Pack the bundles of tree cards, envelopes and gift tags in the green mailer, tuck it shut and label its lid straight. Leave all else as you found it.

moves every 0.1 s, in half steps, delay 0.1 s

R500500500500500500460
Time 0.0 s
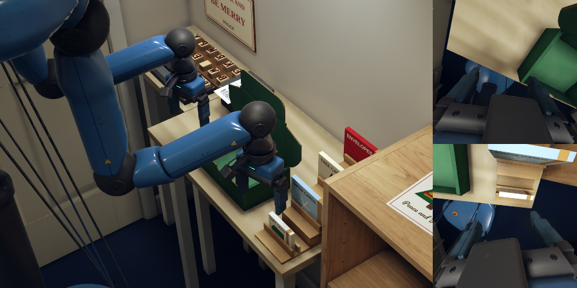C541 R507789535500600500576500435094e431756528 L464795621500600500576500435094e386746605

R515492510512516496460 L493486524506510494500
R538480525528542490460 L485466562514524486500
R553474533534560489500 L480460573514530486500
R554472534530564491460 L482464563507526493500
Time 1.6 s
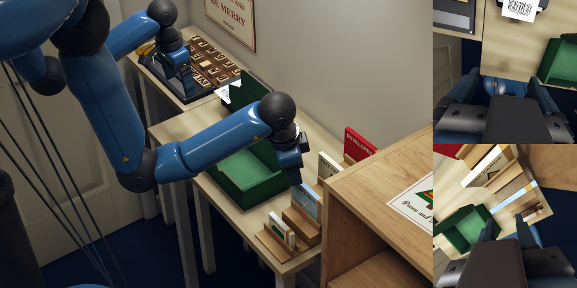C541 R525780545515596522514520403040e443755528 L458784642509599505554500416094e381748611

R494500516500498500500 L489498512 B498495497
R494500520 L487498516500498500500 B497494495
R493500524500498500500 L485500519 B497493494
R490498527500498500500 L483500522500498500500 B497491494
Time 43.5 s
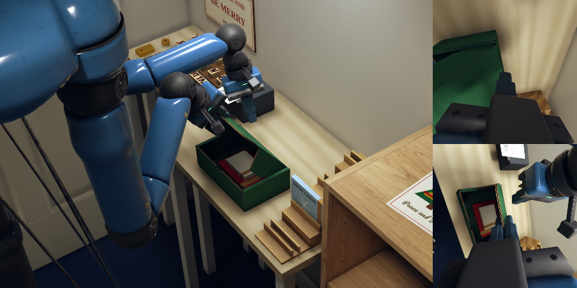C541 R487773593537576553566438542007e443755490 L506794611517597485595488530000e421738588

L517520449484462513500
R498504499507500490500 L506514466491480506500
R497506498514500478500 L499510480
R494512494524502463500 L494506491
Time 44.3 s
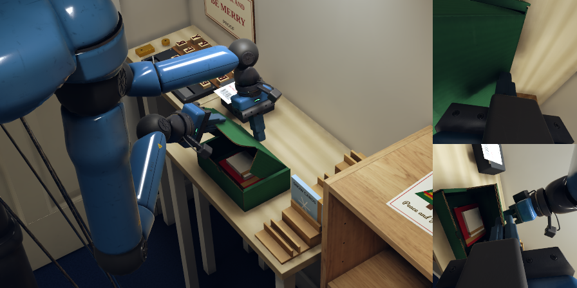C541 R485776592561541568536410522007e439755474 L509798600513597479585500553000e426735585

R502516501523500462500
R502516501523500462500
R502516501523500462500
R502516504523500462500
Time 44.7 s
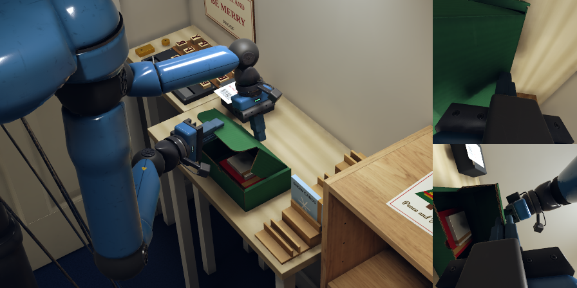C541 R484779591568510572508400506007e440755471 L509798600513597479585500553000e426735585

R505514503524500463500
R505514503525498462500
R504514505523498462500
R504512505522500464500
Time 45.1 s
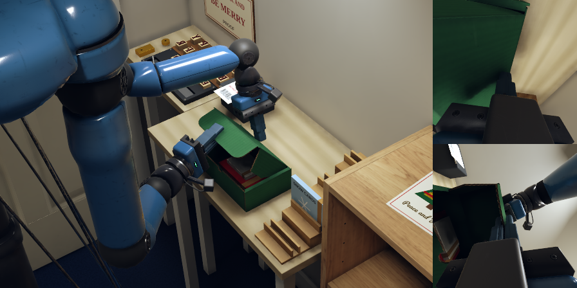C541 R485781591566476571479403487007e440756479 L509798600513597479585500553000e426735585

R504512505520500466500
R502508504515500474525
R501504503508500488500
hold
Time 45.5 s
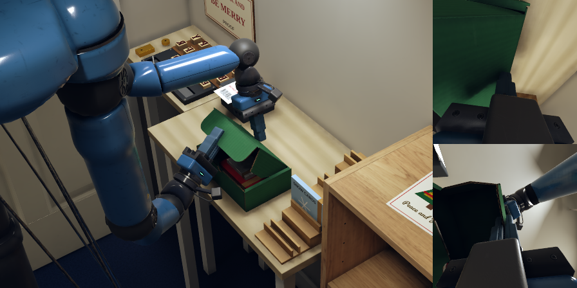C541 R485783592558453567459412475007e442755495 L509798600513597479585500553000e426735585

hold
hold
hold
R499512502498500503500
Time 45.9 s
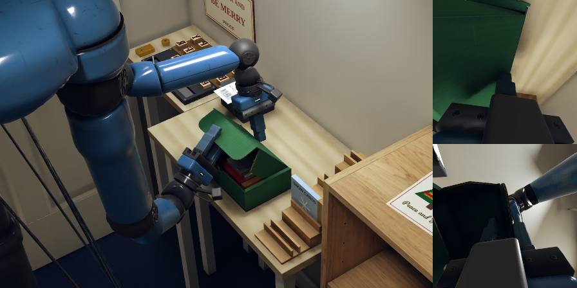C541 R485783592558453566459413474032e442755497 L509798600513597479585500553000e426735585

R497530501493500510500
R499538502488500518500
R503534502482500527500 L499502502
R504528501476500537500 L498502499
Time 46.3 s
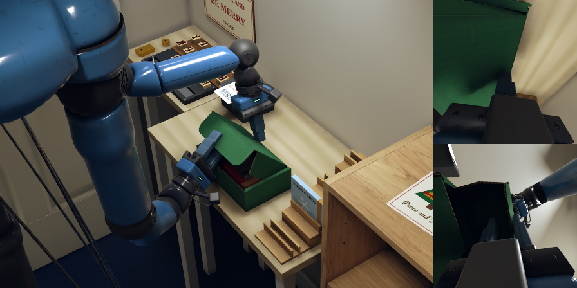C541 R485789592562463569468407480033e442755496 L509799600513597479585500553000e426735585

R504528498468500548500 L497502498
R499526497468500551500 L495502497
R496520495472500546500 L493502496
R493518496474500543500 L492500494
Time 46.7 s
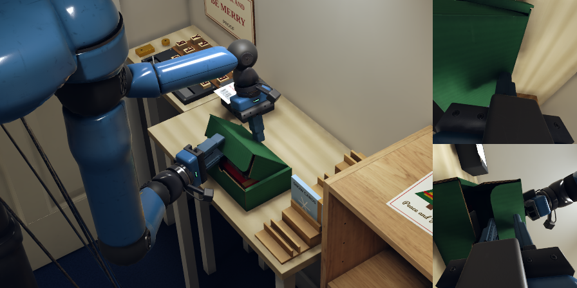C541 R484794592569500573500400500034e440756480 L508799599513597479585500553000e425736585

R495518497474500543500 L490502493
R495518497474500543500 L488504492
R493516496475500541500 L487504491
R492518494475500541500 L483502489
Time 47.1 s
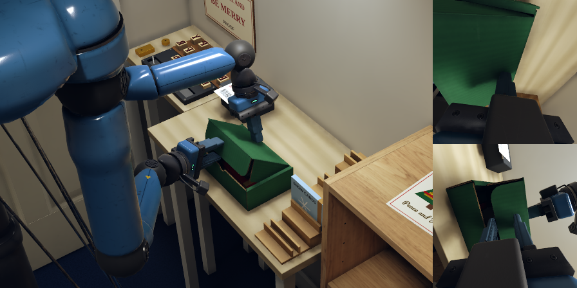C541 R482797590564534569530406518032e440755473 L507798599514597480585499553000e423737584

R490518493473500544500 L480504487
R488518492468500548500 L477504485
R484520492470498545500 L478508486
R483522493480498534500 L483514489
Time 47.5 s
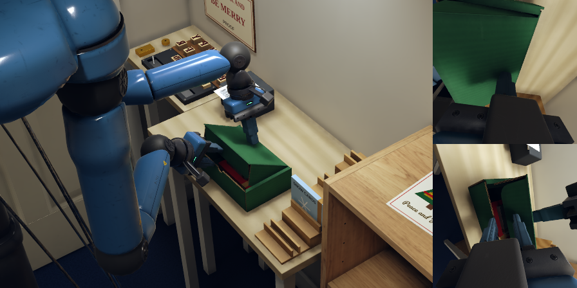C541 R479800588547566559558427536032e439755474 L503798597514597480585499553000e420740583

R487520494486500524500 L490516493
R490516493490500515500 L492516494
R491506492493500507468 L493516496
R490488486493502503500 L493516496
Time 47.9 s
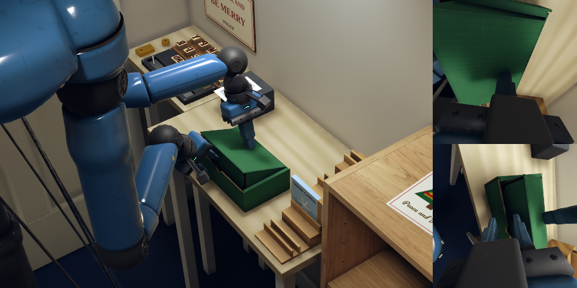C541 R475804586535578552568440543031e439755477 L502800596514597479585499553000e418741582

R499472480487506501500 L493508503501500503500
R519464474478512500500 L493490514502500501500
R535462476471516500500 L491476539506498499500
R542466477469514503500 L482480567511498498500
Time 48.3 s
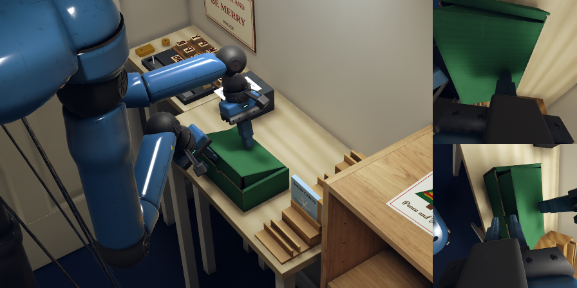C541 R477798581537584541571446545013e440756478 L501799598513597480585499553000e418741582

R543470483473512508500 L475488584517500497500
R544476491477508513500 L473492588518498495500
R545482497479504517500 L473492588517498497500
R546486499481502521500 L471494587517498497500
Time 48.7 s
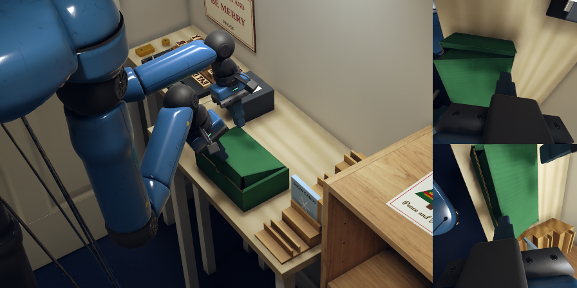C541 R487792578532592521578462549000e443755490 L495797616516598492584491554000e414743586

R538490501488500518500 L473494588517498497500
R519494503494500508500 L473494588517498497500
L473490588517500497500
R498498499500500500500 L470492585518500498500
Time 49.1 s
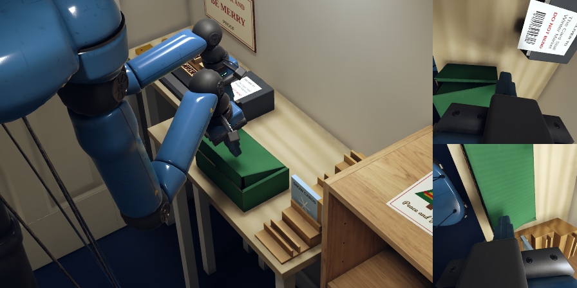C541 R493791579522597513582474551000e448754500 L489796636519598504583482553000e411743590

L475492570515498496500
L488496536508498498500
hold
hold
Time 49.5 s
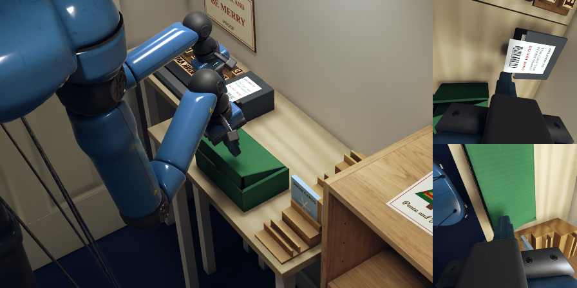C541 R493790579522597514582474551000e448754500 L485794648520597513582476552000e409743594

hold
R498500499
hold
R498500499
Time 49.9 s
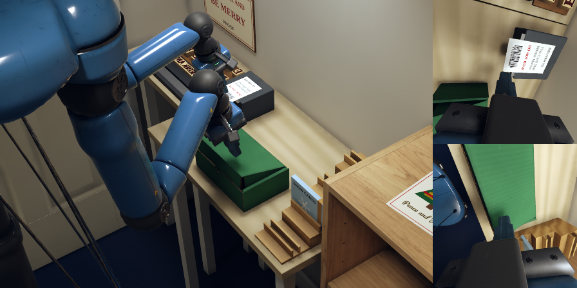C541 R493790579522597514582474551000e448754500 L486794648520597513582476552000e409743593

hold
hold
R498526496500498500500 L492502502520488492530
R494548494500494500500 L482502505540476483500
R494550494 L478504504545474479500
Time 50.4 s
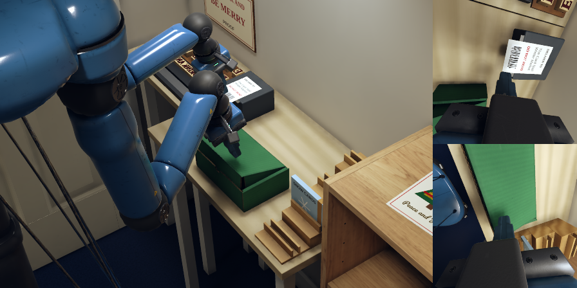C541 R493793578522597514582474552000e448754499 L485795648522596519580471553000e407745591

R495542497 L479504506545476475500
R497540498 L480506508547480473500
R500538500 L484508509546488470500
R500532500 L489510509543500464500
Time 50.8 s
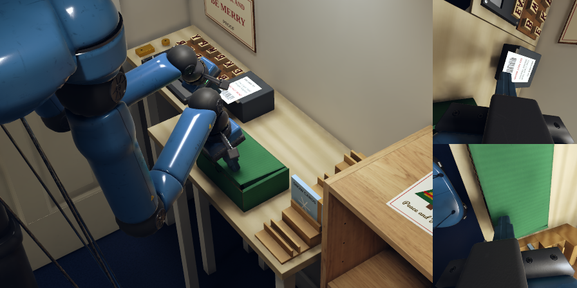C541 R492803577522596515580474553000e446755497 L480796650531578555562440551000e393752578

R500524500 L492508509540510462500
R500514500 L493508507532518463500
L497510508523522465500
R501512498499500502500 L502512508518526466500
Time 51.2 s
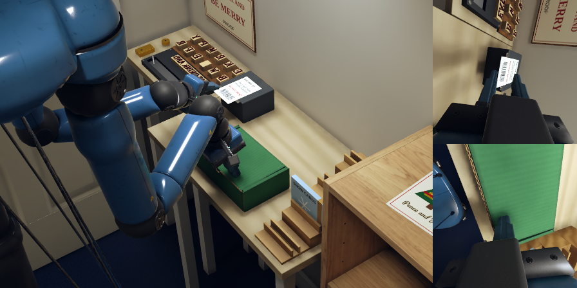C541 R492807578522596515580473553000e446755496 L478797651552548571543414527030e380755571

L503510509513528470500
L503508507508524477500
L505508503501520484500
L506508502499516487500
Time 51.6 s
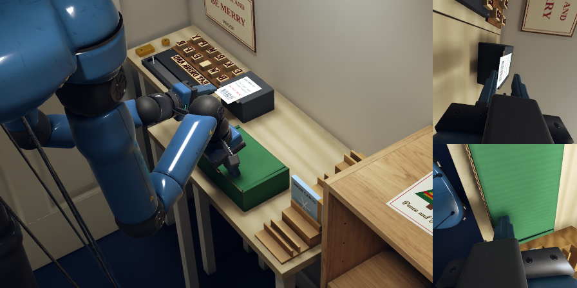C541 R492807578522596515580474553000e446755496 L478800653573527562526404511030e376755570

L503506502499516490500
L505506503501518488500
L508506506497520486500
L507504507498516489500
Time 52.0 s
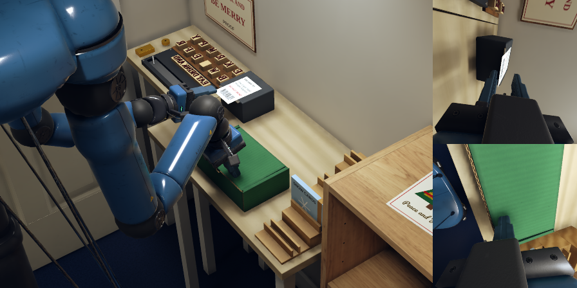C541 R492807578522596515580473553000e446755496 L479801653583519552518402508030e378755573

L505502503499508494500
hold
hold
hold
L502502501
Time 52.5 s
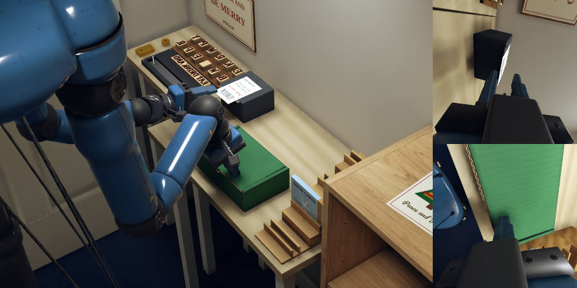C541 R492807578522596515580473553000e446755496 L479801654588515545513401508030e380755576

R502498501 L508504506500500500496
R502474501 L519508510
R510454507499500502500 L527510513
R522452514498500503500 L527508513
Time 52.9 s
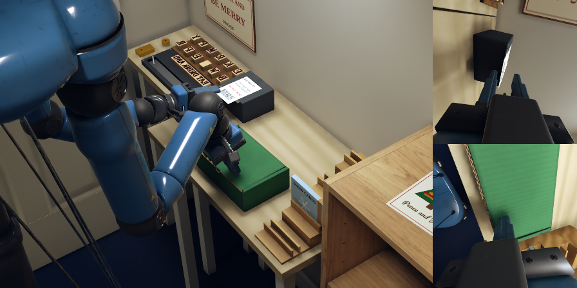C541 R492803578522597514580474553000e446755497 L482803655588515545513401508026e382755577

R528460519496500507500 L523504513499500502474
R532466521496500507500 L516502508
R535466523496500507500 L509502504
R534468525496500507500
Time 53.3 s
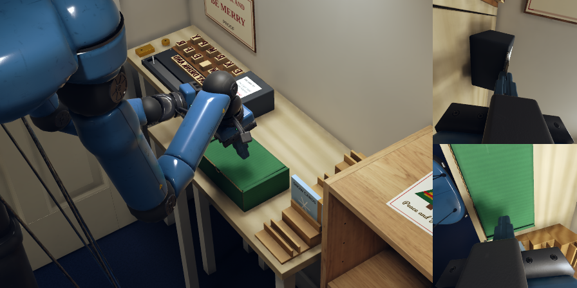C541 R499794582517598511582479554000e451753505 L486804658588516545513401509000e387753582

R527476520497500505500 L503500502
R513490509
R504498501
hold
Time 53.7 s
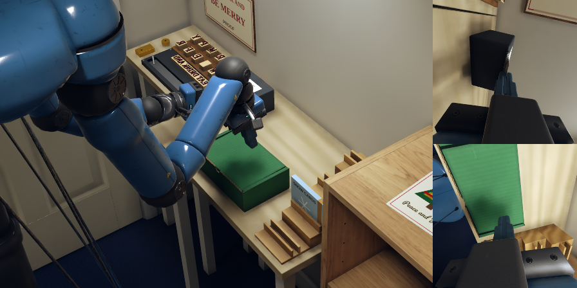C541 R503790585514599509582483554000e456750512 L486804658588516545513401509000e387753582

hold
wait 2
R503502502
hold
hold
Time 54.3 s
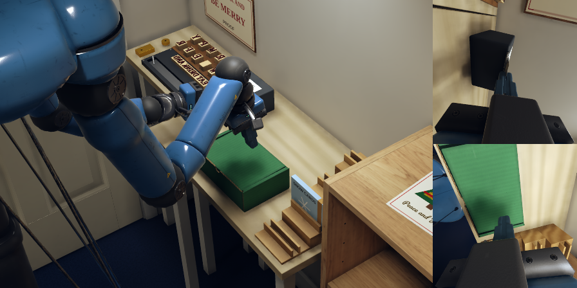C541 R503790585514598510582483554000e457750512 L486804658588516545513401509000e387753582

hold
L496484495
L486466488501500498500
R500500500 L466458472502498497500
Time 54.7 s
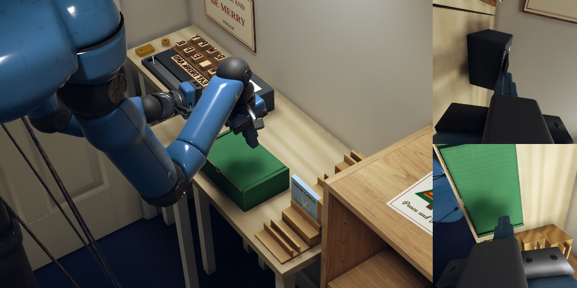C541 R504790585514599510582483554000e457750512 L486801657588516545513401509000e386753581

L449458457504498493500
L444466436507498490500
L450476419508498488500
L463488411508500488500
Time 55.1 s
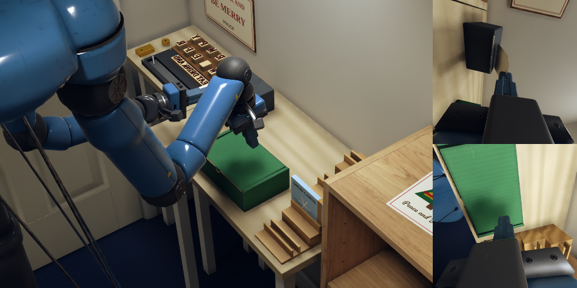C541 R503790585514599510582483554000e457750512 L476794646588510547508400505000e374756569

L478496411508500488500
L491498415507498490500
L503500423504498493500
L514502428503500495500
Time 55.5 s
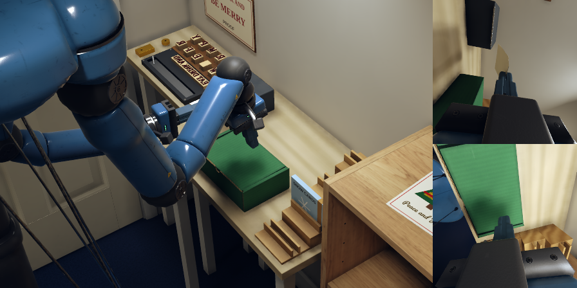C541 R504790585514599510582483554000e457750512 L472792626588501548501400501000e362755559

L526500428502500497500
L531502427501500498500
L533502426501500498500
R501502503 L534502424
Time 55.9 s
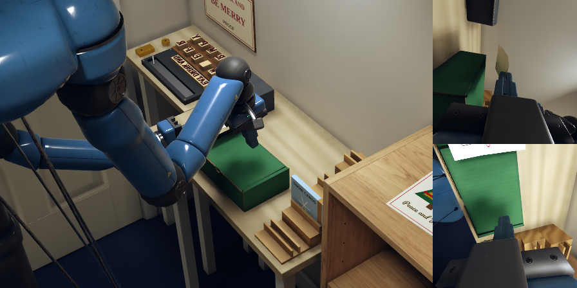C541 R503790585514599510582483554000e457750512 L477793610588498548498400499000e359755562

R503506509 L535506425499500502500
R504508515499500502500 L534512427496500507500
R506510516 L533518433491500513500
R506510516499500502500 L528524444490500515500
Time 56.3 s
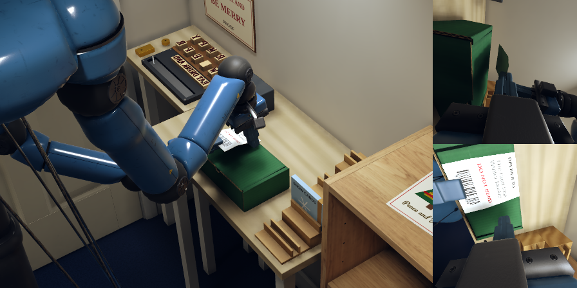C541 R504792588514599509582484555000e458749514 L485795594587502549502400501000e363755566

R506508516499500502500 L514528464491500513500
R504508515499498502500 L504528483492502512500
R504508515499498502500 L499524494496502507500
R503508514499500502500 L497518498
